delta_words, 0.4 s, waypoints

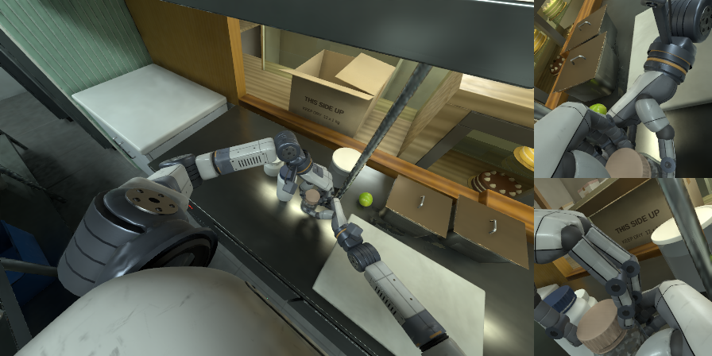R 146 546 291, -79 36 50, 52 -6 85, 46, tips 14 17 124, 20 76 126, 4 78 125, -13 78 122, -28 72 109. L 149 503 285, 0 100 0, -99 0 15, 38, tips 16 -18 124, 22 -71 125, 4 -72 125, -13 -66 121, -28 -68 109. Head 37 54. Camera 650, 0 81 58, 100 0 0

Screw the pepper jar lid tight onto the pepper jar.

R up 1 near 1 tipaway 0 close 14t502545483i500474493m500485496r501491498l500500500 L left 2 away 2 cw 24 tipright 1 close 14t502464488i498522493m501513496r500500500l500500500 E500499
